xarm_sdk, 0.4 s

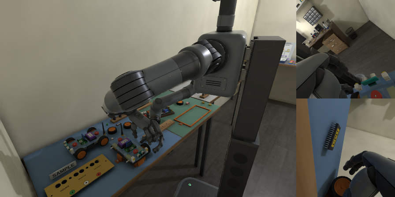R 311 224 40, 24 87 -43, -97 25 -3, 82, tips 20 -6 122, 28 92 125, 6 92 124, -13 40 67. L 309 281 130, -4 -7 -100, 100 -3 -4, 71, tips 17 -4 124, 28 -91 124, 6 -91 125, -13 -40 66. Base. Camera -37 802 632, 46 -78 -42, -87 -49 -4
right.set_servo_cartesian([311.1, 223.7, 39.8, -176.7, 64.2, -101.7])
right.set_gripper_position(725)
right.move_thumb(19.8, -6.2, 122.4)
right.move_index(27.7, 92.1, 124.9)
right.move_middle(5.6, 92.4, 124.4)
right.move_ring(-13.1, 40.3, 66.7)
left.set_servo_cartesian([308.6, 281.1, 130.1, -177.8, 4.0, 88.3])
left.set_gripper_position(627)
left.move_thumb(16.6, -3.5, 123.8)
left.move_index(27.6, -90.7, 124.4)
left.move_middle(5.6, -90.9, 124.6)
left.move_ring(-13.1, -40.0, 66.3)
base.move(0.0, 0.0, 0.0)

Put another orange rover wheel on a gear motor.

right.set_servo_cartesian([307.8, 173.7, 60.8, -176.9, 64.3, -101.9])
right.set_gripper_position(662)
right.move_thumb(17.1, 0.7, 123.6)
right.move_index(27.8, 91.4, 124.8)
right.move_ring(-13.2, 40.4, 66.6)
left.set_servo_cartesian([334.7, 236.5, 142.5, -178.1, 8.5, 105.1])
left.set_gripper_position(667)
left.move_thumb(16.7, -0.7, 123.7)
left.move_index(27.4, -92.6, 124.3)
left.move_middle(5.6, -93.4, 124.5)
left.move_ring(-13.3, -39.9, 66.4)
